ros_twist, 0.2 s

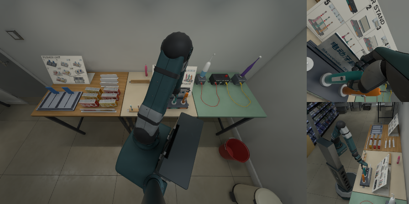R 28 -465 172, -27 -8 -96, 29 -96 0, 21, tips 16 25 125, 24 62 126, 6 61 125. Base. Head -64 57. Camera -29 110 895, 24 -48 -84, -90 -44 0

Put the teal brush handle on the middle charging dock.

twist: {linear: {x: 0.003, y: 0.003, z: 0.001}, angular: {x: -0.14, y: 0.47, z: 0.52}}
gripper: {position: 0.006}
thumb: {thumb_x: 0.000, thumb_y: 0.000, thumb_z: 0.000}
index: {index_x: 0.000, index_y: 0.000, index_z: 0.000}
middle: {middle_x: 0.000, middle_y: 0.000, middle_z: 0.000}
cmd_vel: {linear: {x: 0.000, y: 0.000}, angular: {z: 0.00}}
head: {pan: 0.00, tilt: 0.00}
